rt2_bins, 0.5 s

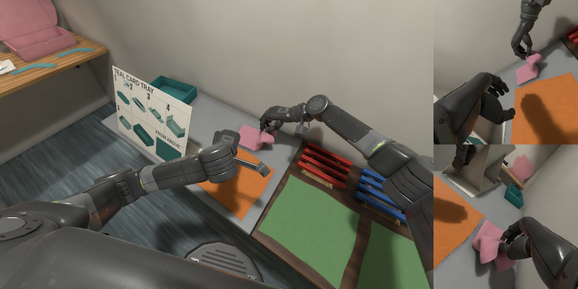R 598 -61 898, 8 17 -98, 32 93 19, 0, tips 19 42 123, 22 59 126, 5 55 125, -13 50 122, -27 52 109. L 411 60 954, 24 8 -97, -97 3 -24, 40, tips 15 -19 124, 21 -74 125, 4 -74 125, -13 -75 122, -28 -77 109. Base. Head 14 52. Camera 68 18 1443, 59 15 -79, 24 -97 0

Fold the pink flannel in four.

0 134 145 124 130 127 126 255 128 128 128 128 128 128 128 128 128 128 128 128 128 128 128 128 128 128 128 128 128 148 128 128 128 128 128 128 128 128 128 128 128 128 128 128 128 128 128 128 128 128
